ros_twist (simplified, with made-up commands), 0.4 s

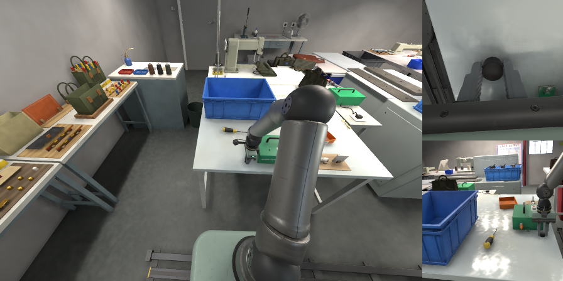R 514 -51 17, 0 0 -100, 100 -2 0, 26. Base. Camera 13 152 704, 69 2 -72, 2 -100 0

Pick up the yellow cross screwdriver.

twist: {linear: {x: 0.000, y: 0.001, z: 0.008}, angular: {x: 0.00, y: 0.00, z: 0.00}}
gripper: {position: 0.045}
cmd_vel: {linear: {x: 0.000, y: 0.000}, angular: {z: 0.000}}
